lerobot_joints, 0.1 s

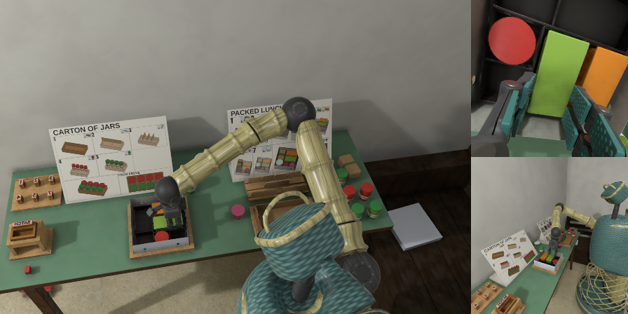R joints 115 12 75 113 -79 -77 23, 573 158 850, 16 -6 -99, 95 -27 17, 46. Torso joints 453. Camera -251 374 2204, 56 -31 -77, -45 -89 3
{"j1.pos": 115.2, "j2.pos": 11.6, "j3.pos": 74.9, "j4.pos": 112.9, "j5.pos": -79.1, "j6.pos": -76.6, "j7.pos": 23.2, "grip.pos": 41, "t1.pos": 453.0}

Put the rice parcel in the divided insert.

{"j1.pos": 116.1, "j2.pos": 11.9, "j3.pos": 76.5, "j4.pos": 112.7, "j5.pos": -77.5, "j6.pos": -78.0, "j7.pos": 22.8, "grip.pos": 41, "t1.pos": 452.1}
